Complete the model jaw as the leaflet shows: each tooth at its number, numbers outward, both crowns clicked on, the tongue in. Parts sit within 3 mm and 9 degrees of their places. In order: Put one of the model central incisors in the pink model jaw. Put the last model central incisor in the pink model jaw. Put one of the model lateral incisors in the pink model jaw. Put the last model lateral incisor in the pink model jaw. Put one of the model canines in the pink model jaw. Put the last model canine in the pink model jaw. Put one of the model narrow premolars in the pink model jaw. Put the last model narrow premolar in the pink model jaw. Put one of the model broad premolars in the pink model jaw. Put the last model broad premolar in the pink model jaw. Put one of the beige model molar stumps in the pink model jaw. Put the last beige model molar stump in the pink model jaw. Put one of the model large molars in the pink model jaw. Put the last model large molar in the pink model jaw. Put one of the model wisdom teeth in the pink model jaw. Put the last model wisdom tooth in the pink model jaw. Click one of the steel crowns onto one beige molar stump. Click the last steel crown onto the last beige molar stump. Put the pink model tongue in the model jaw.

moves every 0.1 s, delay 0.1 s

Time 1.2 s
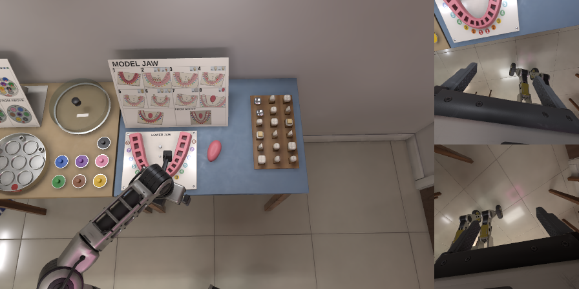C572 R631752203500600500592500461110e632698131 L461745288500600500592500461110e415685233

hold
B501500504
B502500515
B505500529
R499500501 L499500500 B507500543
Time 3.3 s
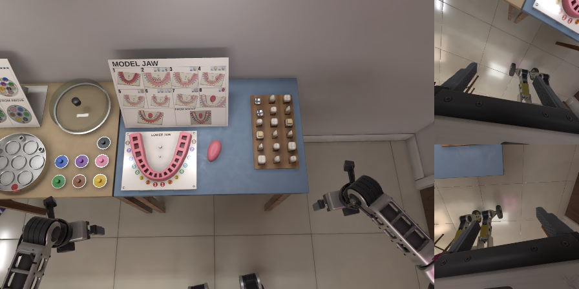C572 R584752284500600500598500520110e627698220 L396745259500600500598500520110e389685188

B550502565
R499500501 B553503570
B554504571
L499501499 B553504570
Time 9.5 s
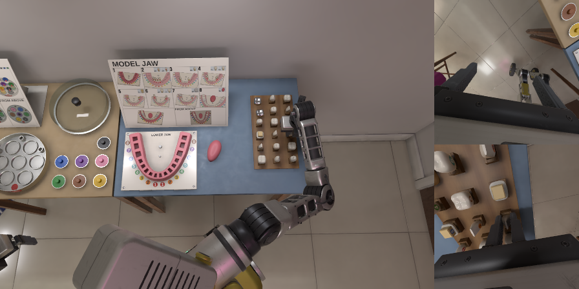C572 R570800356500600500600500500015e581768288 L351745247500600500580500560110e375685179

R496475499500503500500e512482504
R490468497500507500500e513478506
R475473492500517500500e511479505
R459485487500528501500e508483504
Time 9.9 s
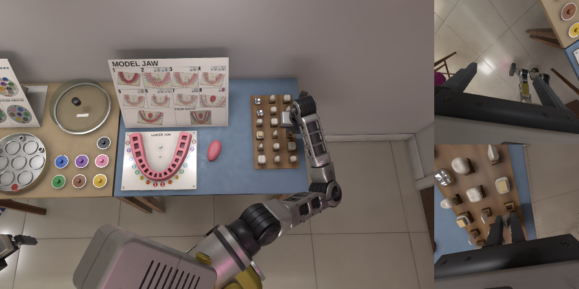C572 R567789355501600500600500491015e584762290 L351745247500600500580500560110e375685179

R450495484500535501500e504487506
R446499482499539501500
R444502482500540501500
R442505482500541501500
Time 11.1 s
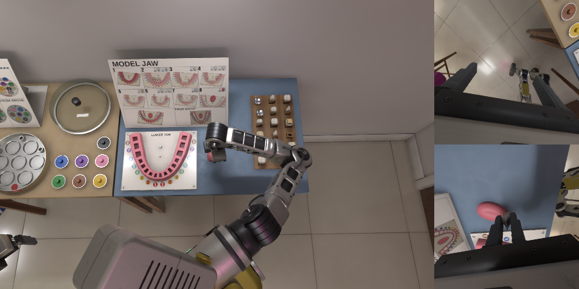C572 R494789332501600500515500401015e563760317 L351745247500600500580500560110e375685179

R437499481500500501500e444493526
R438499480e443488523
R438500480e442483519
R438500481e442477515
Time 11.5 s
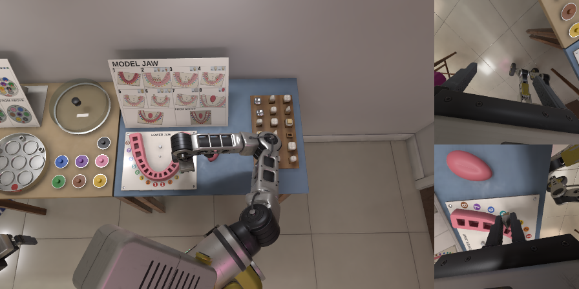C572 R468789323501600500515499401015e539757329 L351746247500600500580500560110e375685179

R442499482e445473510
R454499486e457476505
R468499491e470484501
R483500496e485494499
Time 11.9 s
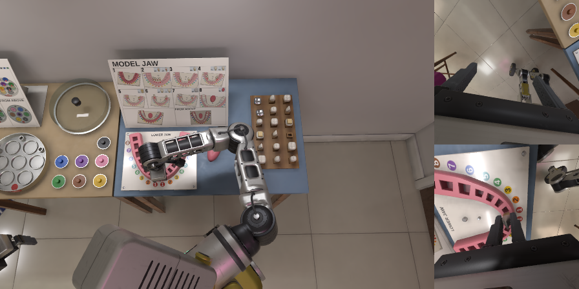C572 R446789317501600499515499401015e516747334 L351745247500600500580500560110e375685179

hold
hold
hold
R499507500
R500513500
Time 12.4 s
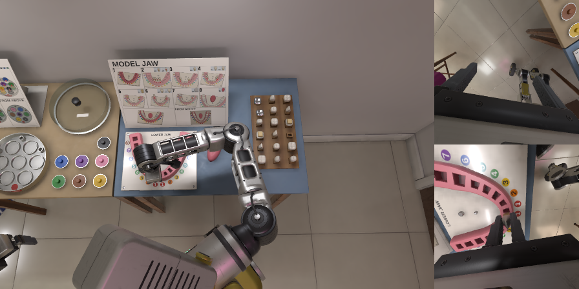C572 R443789316500600499515500401015e512746333 L351745247500600500580500560110e375685179

R500515500
R500514501
R500513500501500500500
R500510500
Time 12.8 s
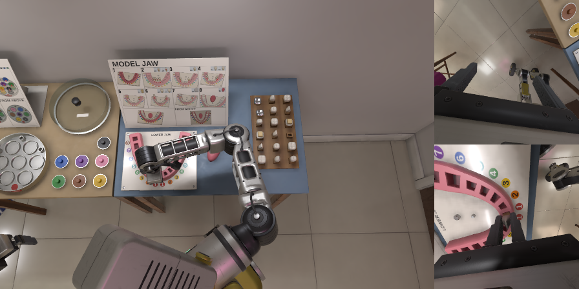C572 R443795316500600500515500401015e513748333 L351745247500600500580500560110e375685179

R500506500
hold
hold
R500501500500500500510
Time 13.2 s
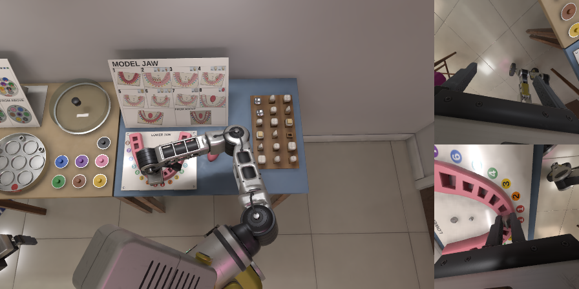C572 R443798316500600500515500401015e513749332 L351745247500600500580500560110e375685179

R500501500500500500508
hold
hold
R500498500
R500492500
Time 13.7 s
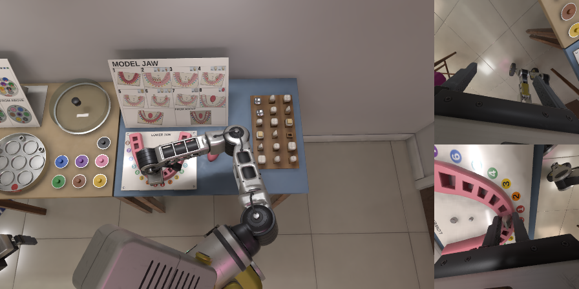C572 R443798316500600500515500401023e513749332 L351745247500600500580500560110e375685179

R501485500
R504480501500498500500
R510479503500495500509
R526487508500489500500
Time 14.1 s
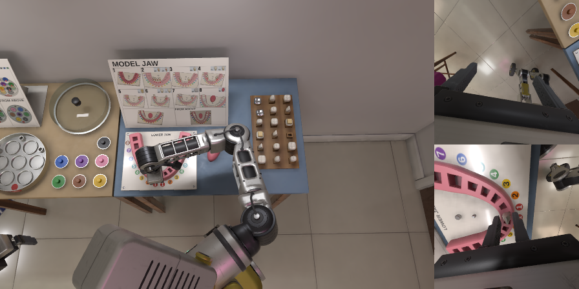C572 R444792316500600500516500401023e513747333 L351745247500600500580500560110e375685179

R541495512500483500500
R551499515500479500500
R557500516499476499500
R559501516499475499500
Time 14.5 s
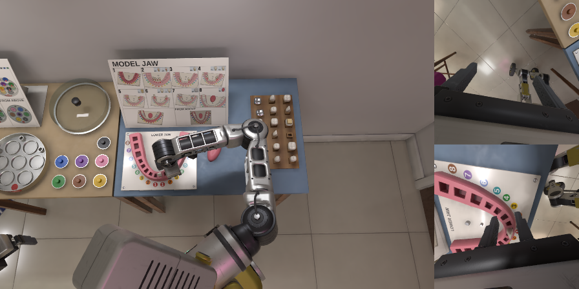C572 R460788321499600501539501408032e530744335 L351745247500600500580500560110e375685179

R559501516500475500500
R560500517500475500500
R560500517500475499500
R559500517500475499500
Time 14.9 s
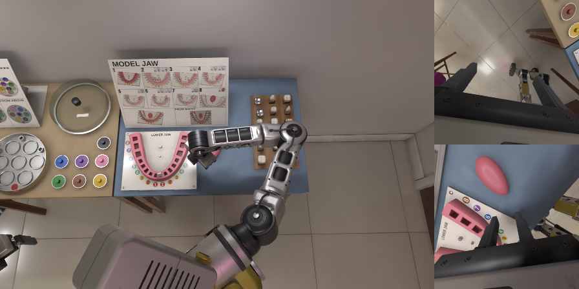C572 R486789328499600500570501429032e559737329 L351745247500600500580500560110e375685179

R559500517500475499500
R560500518500475499500
R559500517500474500500
R558501517500475500500
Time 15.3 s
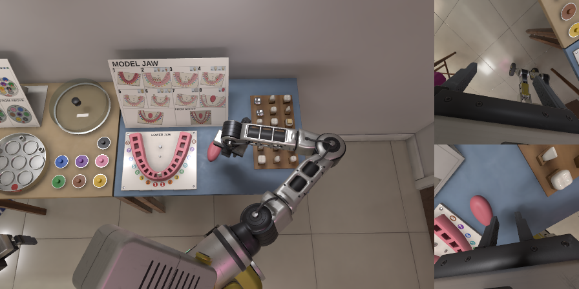C572 R513789335500600500592500460032e581726313 L351745247500600500580500560110e375685179

R556501516500476499500
R545503513500481499500e514487475
R531506509500487500500
R516505505500492500500
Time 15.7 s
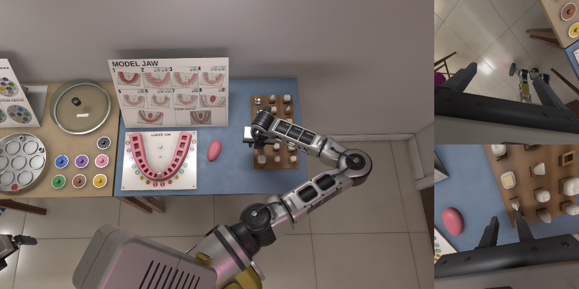C572 R536789342500600500600500493032e591716298 L351745247500600500580500560110e375685179

R505504501
hold
R500501500
hold
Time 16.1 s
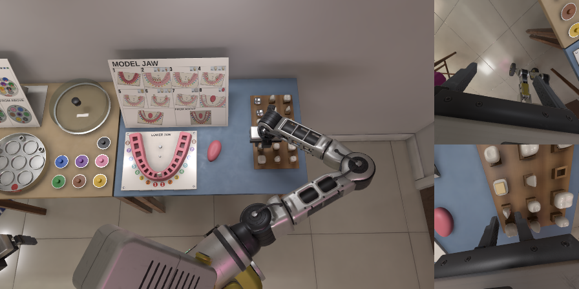C572 R540791343500600500600500500032e592715297 L351745247500600500580500560110e375685179

hold
R500510500
R500520500
R500521500
R500517500
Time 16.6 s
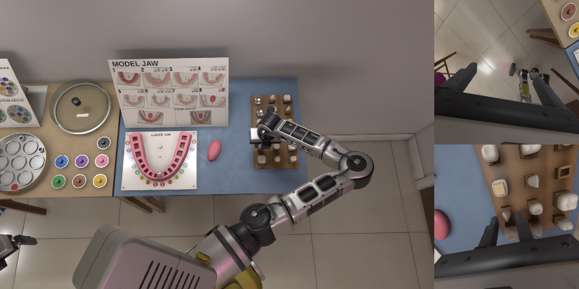C572 R540796343500600500600500500032e591716298 L351745247500600500580500560110e375685179

R500510500
hold
hold
R500499500500500500468
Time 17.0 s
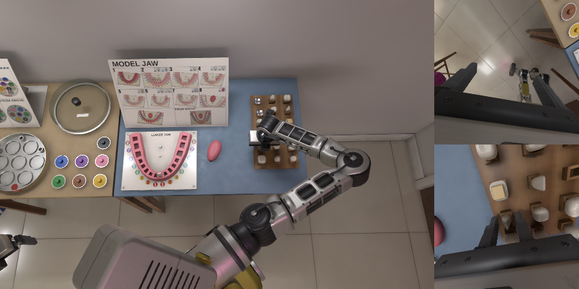C572 R540800343500600500600500500032e590717300 L351745247500600500580500560110e375685179

hold
hold
hold
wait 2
R500492500
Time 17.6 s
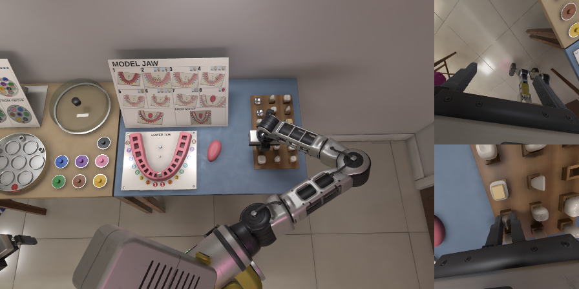C572 R540800343500600500600500500015e590716299 L351745247500600500580500560110e375685179

R499482499500501500500
R493470498500503500500
R485463496500507500500
R470469492500515500500
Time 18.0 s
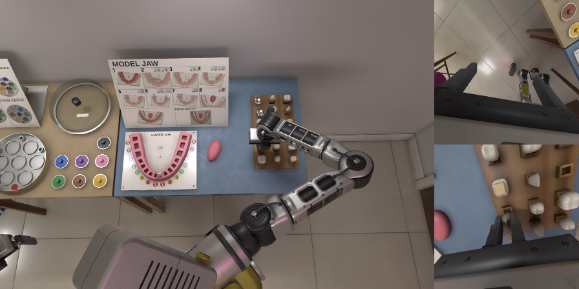C572 R539793342500600500600500498015e591715298 L351745247500600500580500560110e375685179

R454480488500522500500
R444491485499527500500
R440498484499529500500
R439500483500530500500
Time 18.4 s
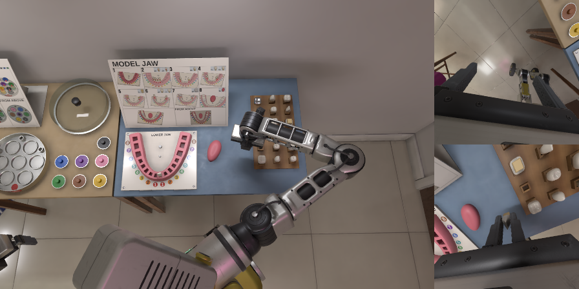C572 R521783338500600500595500468015e586721307 L351745247500600500580500560110e375685179

R439500483500530500500e452527542
R439500484500530500500
R439500484501530501500
R440501483500531501500
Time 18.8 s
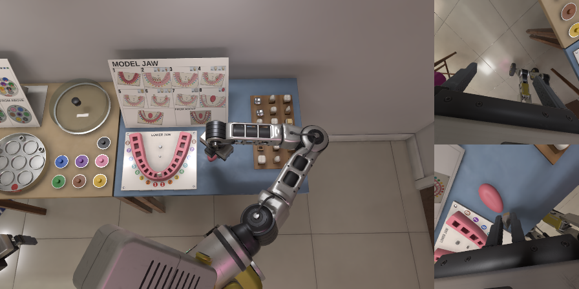C572 R494783331501600500571499430015e565733326 L351745247500600500580500560110e375685179

R440501483500531500500
R439500483500530500500
R439500483500530501500
R440500483500530501500e438497503
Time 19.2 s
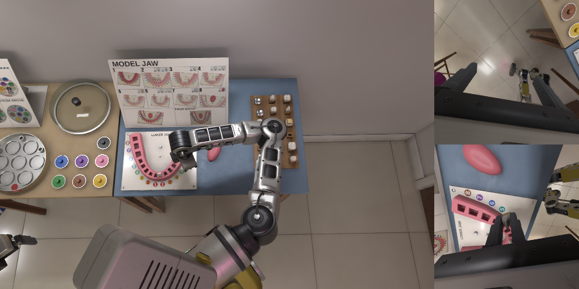C572 R467783324501600500533500405015e537741335 L351745247500600500580500560110e375685179

R443501484501528501500e443492499
R453503488501523501500
R467506491500516501500
R483506496500509501500
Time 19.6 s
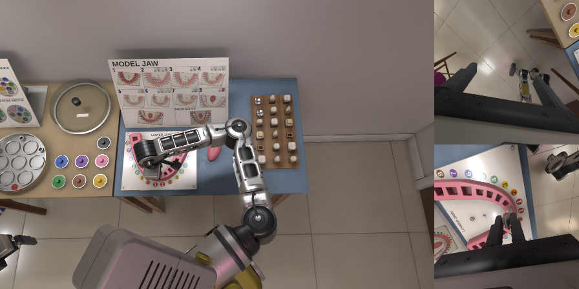C572 R443784317501600500492500400015e512741335 L351745247500600500580500560110e375685179

R495504499
hold
R500501500
hold
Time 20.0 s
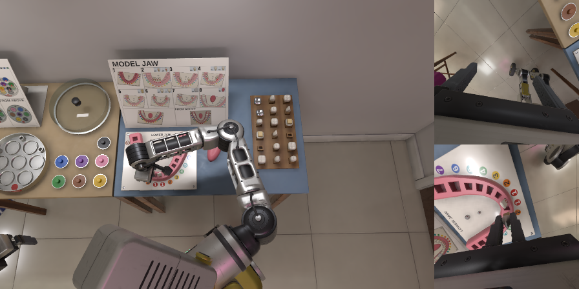C572 R439785316500600500484500401015e508741334 L351745247500600500580500560110e375685179

hold
R500506500
R500513500
R500516500
R500516500
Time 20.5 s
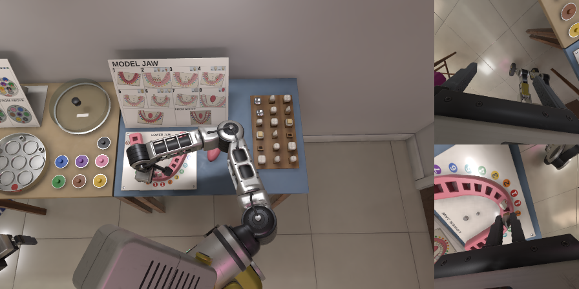C572 R439788316500600500485500401015e508743333 L351745247500600500580500560110e375685179

R500515500
R501514500
R501513500
R500511500
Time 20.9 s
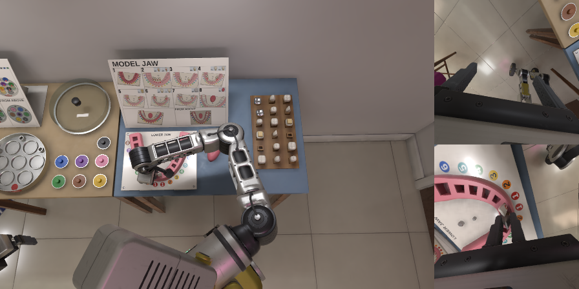C572 R439795316500600500485500401015e509746333 L351745247500600500580500560110e375685179

R500506500
hold
hold
R500501500500500500510
R500501500500500500508
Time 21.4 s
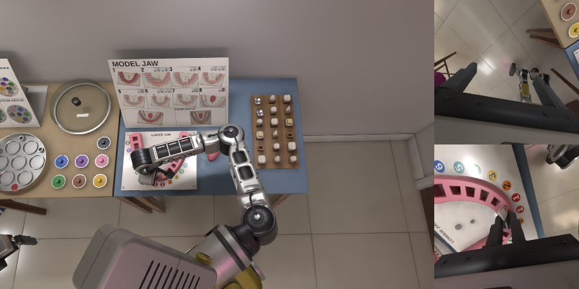C572 R439798316500600500485500401015e509747332 L351745247500600500580500560110e375685179

hold
hold
R500495500
R500487500
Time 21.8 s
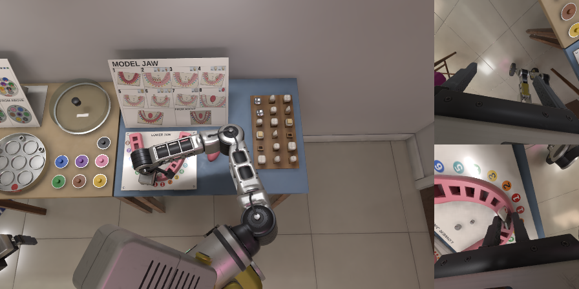C572 R439798316500600500485500401023e509747332 L351745247500600500580500560110e375685179

R502481501500501500500
R507479504500502500500
R518483510499505500510
R533492517499510500500
